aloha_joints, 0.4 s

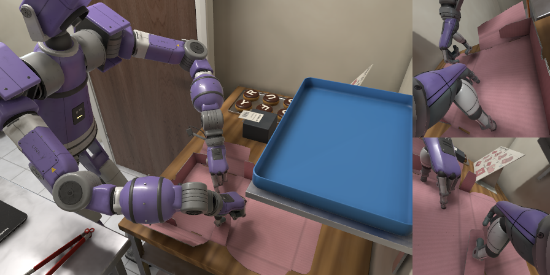R joints 69 14 -46 59 67 -55 -41, 604 -15 38, 5 9 -99, 49 87 10, 21, tips 16 22 106, 17 72 107, 6 44 74, -10 41 66. L joints 84 48 -95 96 67 -30 1, 487 115 13, 1 -1 -100, -60 80 -1, 68, tips 15 11 122, 15 -100 125, 6 -44 75, -10 -40 66. Torso joints 468. Base. Camera 847 -561 818, -39 68 -62, 88 47 -4
[1.461, 0.830, -1.652, 1.669, 1.165, -0.521, 0.016, 0.71, 0.015, 0.011, 0.122, 0.015, -0.100, 0.125, 0.006, -0.044, 0.075, -0.010, -0.040, 0.066, 1.207, 0.244, -0.804, 1.021, 1.161, -0.958, -0.719, 0.21, 0.016, 0.022, 0.106, 0.017, 0.072, 0.107, 0.006, 0.044, 0.074, -0.010, 0.041, 0.066, 0.468, 0.000, 0.000, 0.000]

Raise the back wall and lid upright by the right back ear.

[1.453, 0.824, -1.659, 1.656, 1.164, -0.519, 0.012, 0.55, 0.017, 0.007, 0.123, 0.015, -0.092, 0.127, 0.006, -0.044, 0.074, -0.010, -0.040, 0.067, 1.224, 0.315, -0.764, 1.038, 1.277, -1.065, -0.881, 0.21, 0.016, 0.019, 0.106, 0.018, 0.064, 0.107, 0.006, 0.044, 0.074, -0.010, 0.041, 0.066, 0.468, 0.000, 0.000, 0.000]
